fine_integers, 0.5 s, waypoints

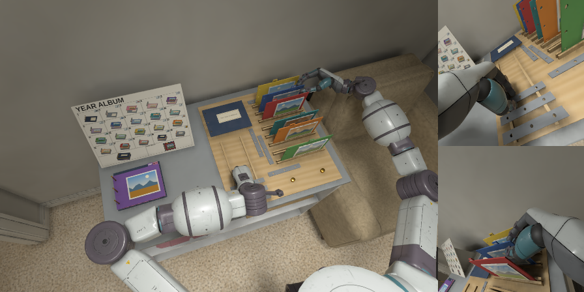R 977 -288 143, -7 95 -31, 100 7 1, 13, tips 21 41 154, 30 74 155, 6 75 155. L 627 73 36, 1 -1 -100, -100 -9 -1, 13, tips 21 -41 153, 30 -75 155, 6 -74 154. Base. Camera 320 239 1080, 43 -9 -90, -22 -98 0
97683,-28846,14315,-13713,-14864,-10055,1277,2115,4136,15363,2970,7430,15494,576,7475,15462,62704,7303,3611,-23116,21214,-201,1256,2149,-4132,15349,2985,-7454,15492,556,-7402,15411,0,0,0

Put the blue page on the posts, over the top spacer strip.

97699,-28767,14349,-13703,-14858,-10055,76,2115,4736,15363,2970,6830,15494,576,6975,15462,62706,7306,3519,-23117,21220,-199,618,2148,-4227,15349,2985,-6854,15492,557,-6887,15526,11,5,1
